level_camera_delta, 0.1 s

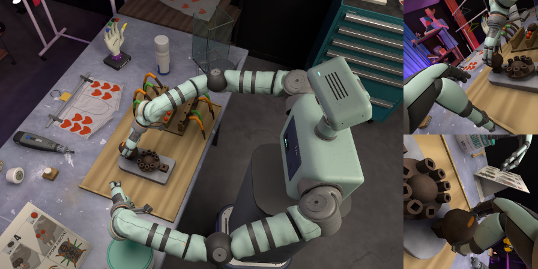R -247 1097 644, -42 90 15, -34 -1 -94, 49, tips 14 6 105, 20 69 105, 5 67 106. L -221 1047 427, 7 92 39, 60 28 -75, 81, tips 13 10 103, 18 -89 104, 3 -90 105. Base. Camera 2173, 4 83 55, 100 -5 0

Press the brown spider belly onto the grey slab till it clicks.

R500503500500500500485t501520498i499489499m500490497 L500500500500500500500 B500500500
